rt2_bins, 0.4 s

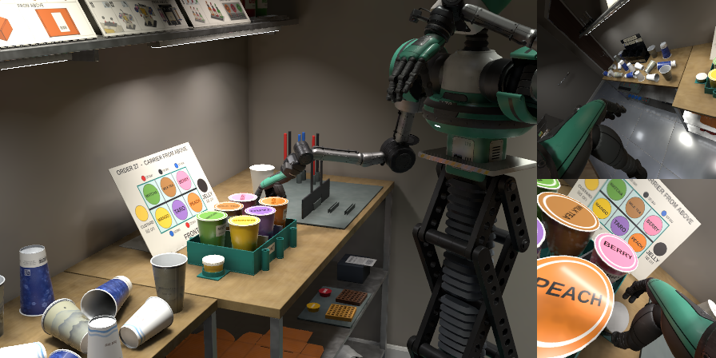R 386 -461 77, 0 0 -100, 61 -79 0, 61, tips 15 8 125, 24 84 126, 6 85 126, -10 42 56, -22 42 51. L 412 179 530, 0 0 -100, -100 0 0, 96, tips 15 12 123, 21 -106 124, 4 -106 125, -13 -107 122, -28 -104 102. Base. Camera 1519 1323 754, -52 -82 -26, -84 54 -1

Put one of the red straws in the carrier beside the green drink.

0 128 128 141 128 128 128 63 128 126 128 128 130 128 128 130 128 128 127 133 128 127 132 128 128 128 128 128 128 0 128 128 128 128 128 128 128 128 128 128 128 128 128 128 128 128 128 128
